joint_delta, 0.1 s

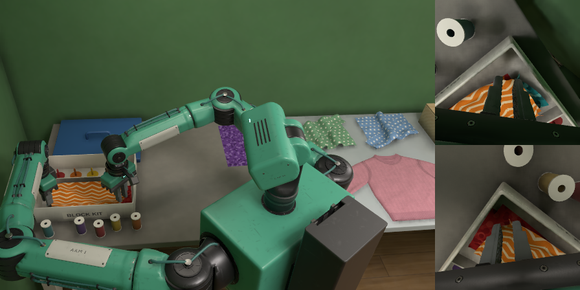R joints 97 -3 -103 75 100 -79 63, 574 146 64, 0 0 -100, -23 97 0, 15. L joints 90 44 -94 74 91 -86 -52, 709 342 67, 1 0 -100, 99 13 1, 15. Torso joints 539. Base. Camera -326 565 1136, 55 -52 -66, -65 -76 5

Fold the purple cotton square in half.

R517506518496512477491500 L518493511497506473504500 B500500500
